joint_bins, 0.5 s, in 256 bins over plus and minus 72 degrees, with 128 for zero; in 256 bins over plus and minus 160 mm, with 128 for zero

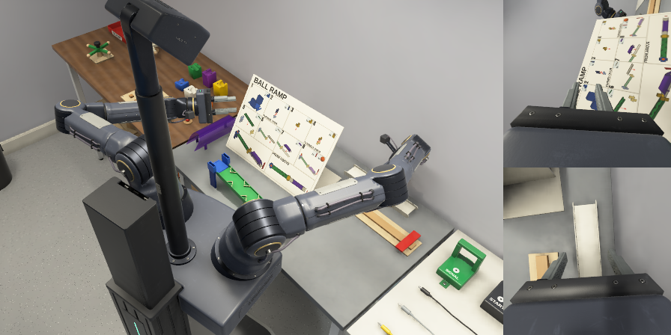R joints 32 73 40 47 -36 66 97, 649 -286 855, 8 40 -91, 98 -22 -1, 78. L joints 87 73 74 114 22 24 -19, 494 224 1043, 66 -75 1, -19 -18 -97, 30. Torso joints 577. Base. Camera -502 -603 2015, 57 43 -70, 59 -80 -1

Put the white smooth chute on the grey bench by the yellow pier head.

127 130 127 126 128 127 127 181 128 128 128 128 128 128 128 71 128 128 128 128
